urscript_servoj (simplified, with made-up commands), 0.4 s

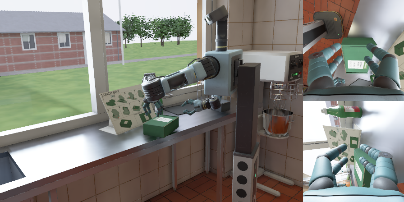R joints 38 60 -115 132 -58 -90 -66, 353 -191 1049, 97 0 -26, -26 0 -97, 29, tips 18 -23 131, 19 23 131, -19 22 131, -19 -23 131. L joints 64 50 -74 115 77 -86 -118, 420 144 1094, 0 -13 -99, 100 0 0, 58, tips 18 37 131, 19 -37 131, -19 -37 131, -19 37 131. Torso joints 896. Base. Camera -362 1515 1553, 49 -84 -24, -87 -49 -4
right: servoj([0.6609, 1.0415, -2.0157, 2.2966, -1.0052, -1.5681, -1.1487])
right: rq_move(188)
right: set_thumb([0.018, -0.023, 0.131])
right: set_index([0.019, 0.023, 0.131])
right: set_middle([-0.019, 0.022, 0.131])
right: set_ring([-0.019, -0.023, 0.131])
left: servoj([1.1181, 0.8768, -1.2913, 2.0058, 1.3387, -1.5004, -2.0599])
left: rq_move(122)
left: set_thumb([0.018, 0.037, 0.131])
left: set_index([0.019, -0.037, 0.131])
left: set_middle([-0.019, -0.037, 0.131])
left: set_ring([-0.019, 0.037, 0.131])
set_torso([0.896])
set_base([0.000, 0.000, 0.0000])

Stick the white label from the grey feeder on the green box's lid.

right: servoj([0.6614, 1.0413, -2.0144, 2.2950, -1.0024, -1.5671, -1.1477])
right: rq_move(187)
right: set_index([0.019, 0.024, 0.131])
left: servoj([1.0935, 1.0630, -1.2305, 2.0322, 1.4297, -1.4601, -2.2186])
left: rq_move(123)
set_base([0.000, 0.000, 0.0001])
